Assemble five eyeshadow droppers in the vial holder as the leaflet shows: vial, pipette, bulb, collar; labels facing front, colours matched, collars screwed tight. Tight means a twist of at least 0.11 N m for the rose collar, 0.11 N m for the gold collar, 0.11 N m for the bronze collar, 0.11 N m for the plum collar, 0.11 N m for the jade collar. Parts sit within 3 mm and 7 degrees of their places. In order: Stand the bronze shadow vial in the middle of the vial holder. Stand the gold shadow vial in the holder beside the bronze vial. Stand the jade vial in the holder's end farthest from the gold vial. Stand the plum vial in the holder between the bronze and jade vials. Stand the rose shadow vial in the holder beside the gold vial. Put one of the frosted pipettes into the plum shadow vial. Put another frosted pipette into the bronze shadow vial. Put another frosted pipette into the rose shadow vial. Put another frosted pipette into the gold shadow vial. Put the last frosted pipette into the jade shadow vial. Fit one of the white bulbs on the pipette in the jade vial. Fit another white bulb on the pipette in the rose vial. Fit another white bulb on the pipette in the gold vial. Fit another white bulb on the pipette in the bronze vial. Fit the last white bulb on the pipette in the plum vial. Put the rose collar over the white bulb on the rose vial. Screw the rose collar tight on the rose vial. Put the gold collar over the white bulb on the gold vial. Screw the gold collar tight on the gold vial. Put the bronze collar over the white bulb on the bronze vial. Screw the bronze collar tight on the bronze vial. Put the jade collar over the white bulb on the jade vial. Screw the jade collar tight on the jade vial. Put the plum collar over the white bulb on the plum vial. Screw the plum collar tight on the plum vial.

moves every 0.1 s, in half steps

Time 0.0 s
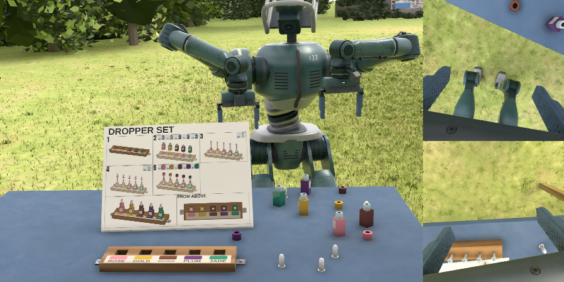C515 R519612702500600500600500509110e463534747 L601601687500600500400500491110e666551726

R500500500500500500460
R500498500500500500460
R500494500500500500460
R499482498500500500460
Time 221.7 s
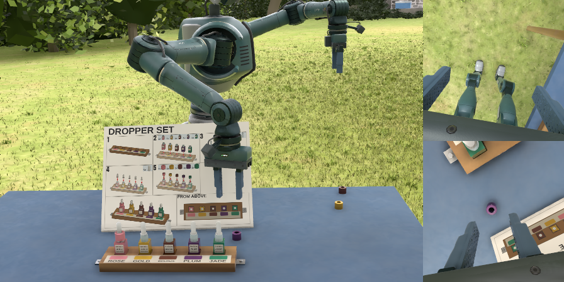C515 R510626577499600500404499527042e456537617 L611571743500600500492500400110e584520813

R569514541500416500500e527508480
R567514543500414500500
R567514543502414499500
R567516543500414500500
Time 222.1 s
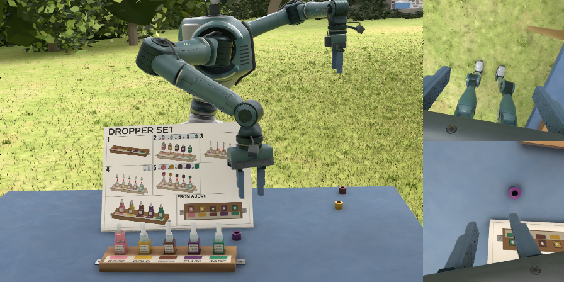C515 R524629586500600500406500465042e463538612 L611571743500600500492500400110e584520813

R570514543500416500500e545510475
R569512544500416500500e546512477
R569512544500416500500e553512476
R571512545500416500500e563510476
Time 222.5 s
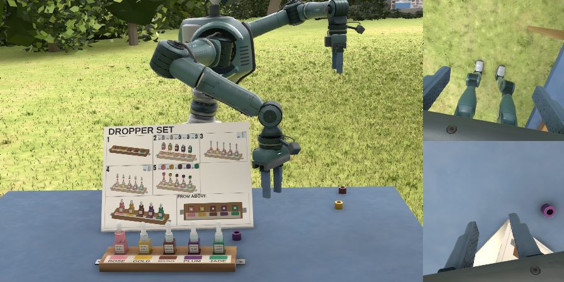C515 R538632595500600499444500417042e474540607 L611571743500600500492500400110e584520813

R574514548500416500500e564512477
R575514549500416500500
R577512551500416500500
R579512551500418500500
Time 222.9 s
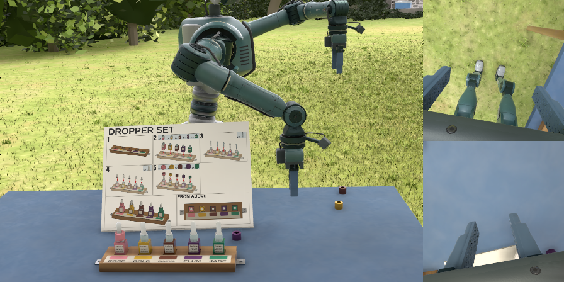C515 R552634603500600500494500400042e489542603 L611571743500600500492500400110e584520813

R583512553500420500500
R587512557500422500500
R591516559500424500500
R593524561500430500500
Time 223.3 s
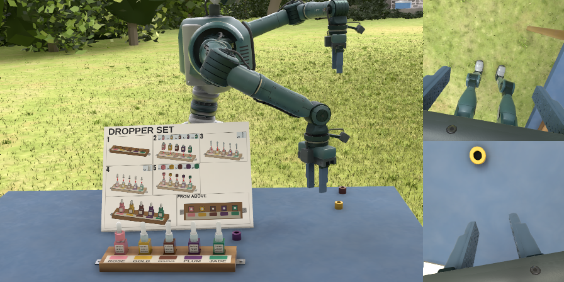C515 R572637616500600500555500417042e508546602 L611571743500600500492500400110e584520813

R589532559500440500500e609518518
R570536546502456499500e588518520
R547538528502470499500e559518518
R520534515500484500500e533512511
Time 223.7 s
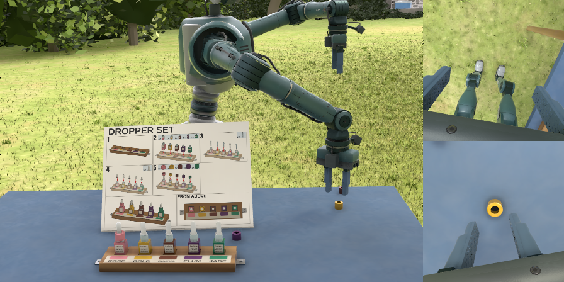C515 R587645626500600500581500441042e526551605 L611571743500600500492500400110e584520813

R508522506499492498500e512508505
Re504504502
hold
hold
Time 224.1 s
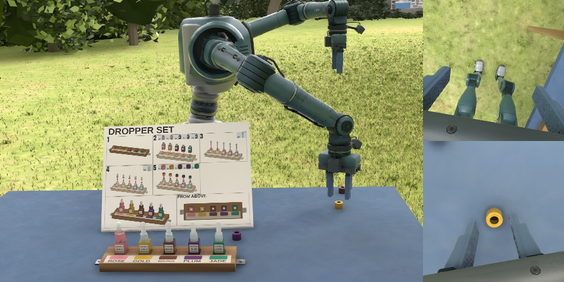C515 R588648627500600500583500444042e528552606 L611571743500600500492500400110e584520813

R499500498
hold
hold
R499512498
R497522497
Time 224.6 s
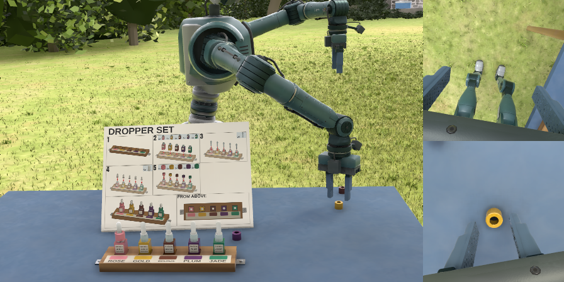C515 R588649626500600500583500444042e528552606 L611571743500600500492500400110e584520813

R497528497
R500526497
R500522500
R500516500
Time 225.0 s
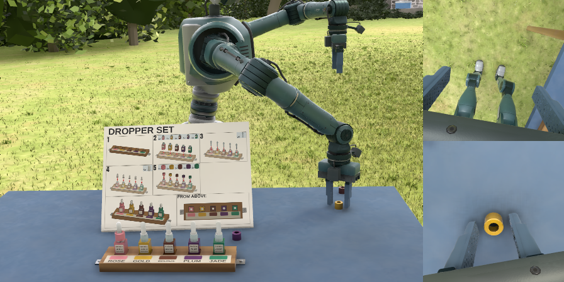C515 R587654626500600500583500444042e530554607 L611571743500600500492500400110e584520813

R500508500
hold
hold
R500500500500500500472
hold
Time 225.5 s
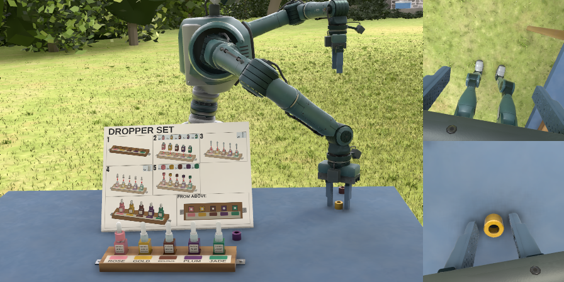C515 R587655626500600500583500444038e530554607 L611571743500600500492500400110e584520813

R500500500
hold
hold
hold
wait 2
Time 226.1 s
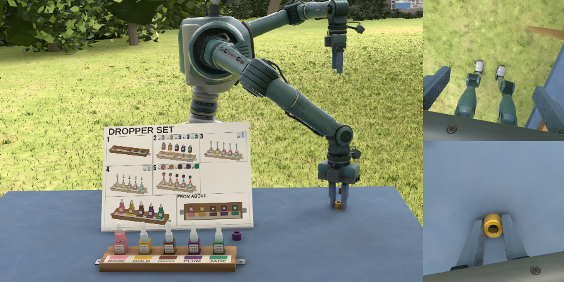C515 R587655626500600500583500444023e530554607 L611571743500600500492500400110e584520813

R500486500
R496472498
R486464493
R473464483
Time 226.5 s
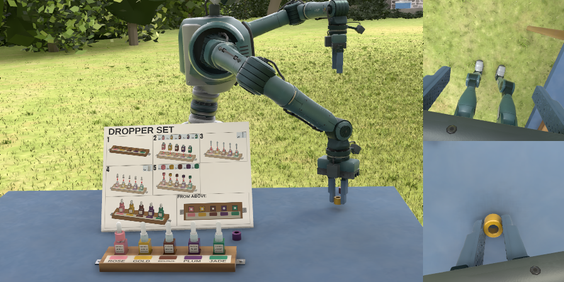C515 R587651626500600500583499444023e527552606 L611571743500600500492500400110e584520813

R445462465500498500500
R418462452501496502500
R399468441501494502500
R392472437500494500500
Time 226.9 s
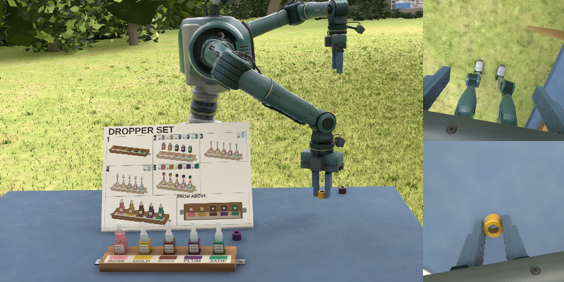C515 R571642616500600500584500446023e509547602 L611571743500600500492500400110e584520813

R388476435500492500500
R386478436500492500500
R388478438500490503500e389476517
R386476436500490503500
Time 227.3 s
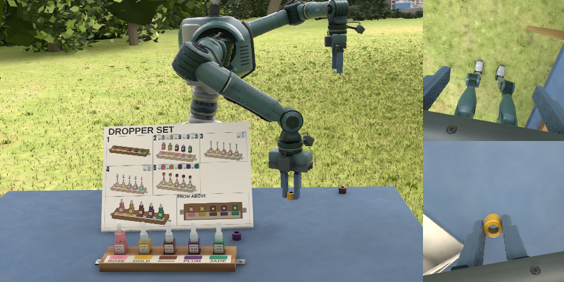C515 R547637603500600500587500451023e484541604 L611571743500600500492500400110e584520813

R389478436500490500500
R385478435500490500500
R386476436500488500500e418476543
R388476438498488501500e425482545
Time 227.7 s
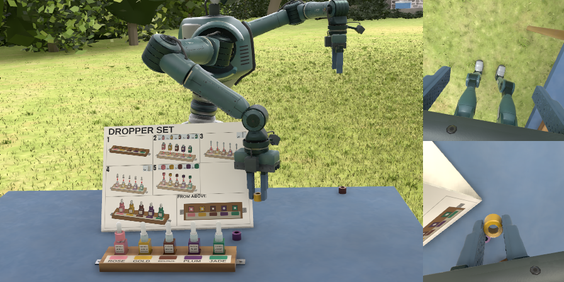C515 R527633591501600500590499457023e465536612 L611571743500600500492500400110e584520813

R388476438498488501500e437488543
R386478439501488502500e445490541
R385478437501488502500e453496537
R386478439500490500500e463500531
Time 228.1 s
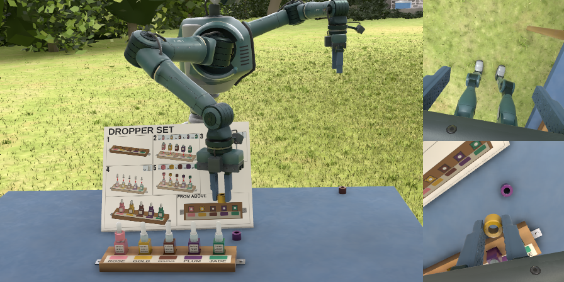C515 R500628577500600500594500466023e453534621 L611571743500600500492500400110e584520813

R386480439500490500500e469502529
R385480440498490501500e475508523
R387480441498490501500e483514514
R387486441498492501500e491518508
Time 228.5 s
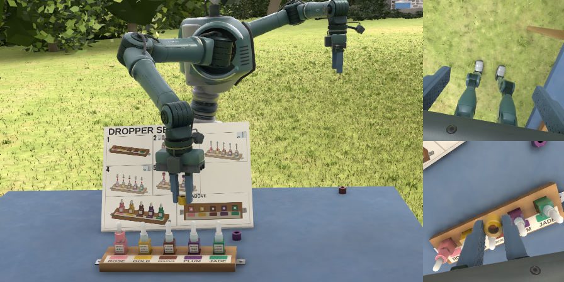C515 R479624566500600500596500471023e447535626 L611571743500600500492500400110e584520813

R394496445500494500500e500526497
R405506452500496500500e506534492
R435516466
R466520481
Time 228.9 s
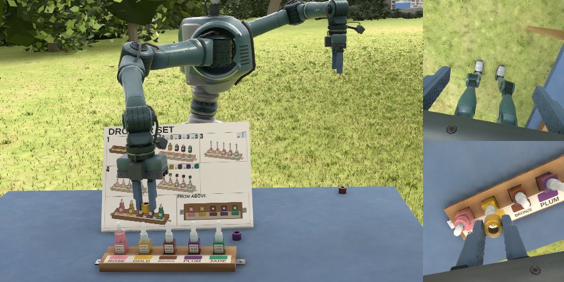C515 R457624555501600500597499475023e448542624 L611571743500600500492500400110e584520813

R488518492500498503500
R495514497
hold
hold
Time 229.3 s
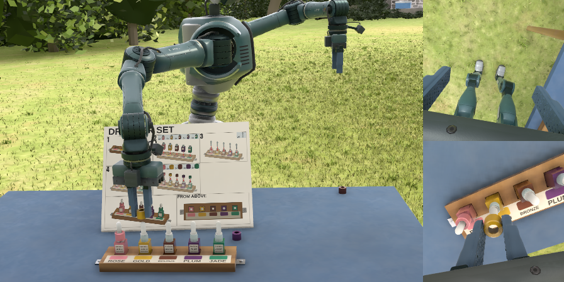C515 R455627554500600500597500476023e449544623 L611571743500600500492500400110e584520813

hold
R502502499
R503506497502500499500
R503510497
R502512499502500499500
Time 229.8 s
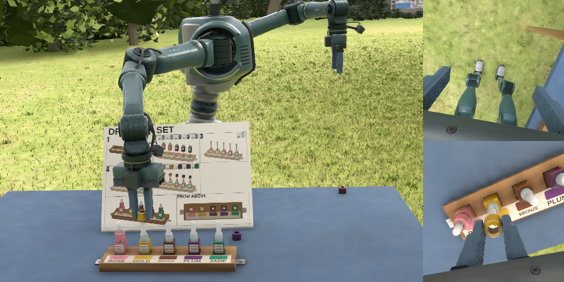C515 R456628553501600501597500476023e450545622 L611571743500600500492500400110e584520813

R500512500
R500512500
R500512500
R500512500
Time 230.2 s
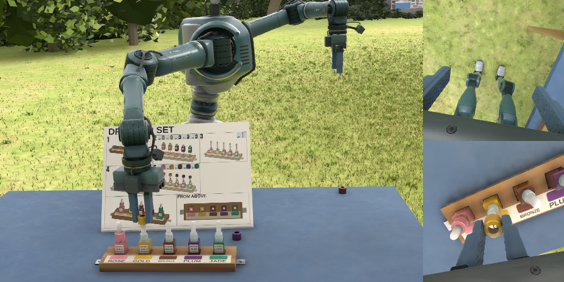C515 R455631553501600501597499476023e451547622 L611571743500600500492500400110e584520813

R500512500
R500512500
R500512500
R500512500
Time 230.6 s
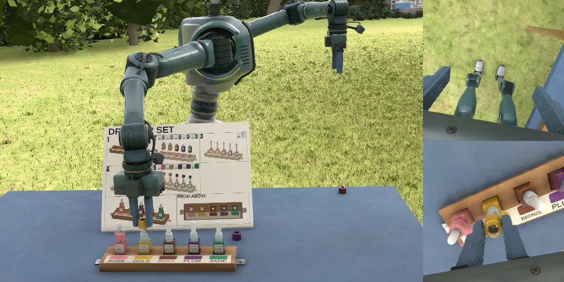C515 R455633553501600501597499476023e451548622 L611571743500600500492500400110e584520813

R500512500
R500512500
R500512500
R498512501
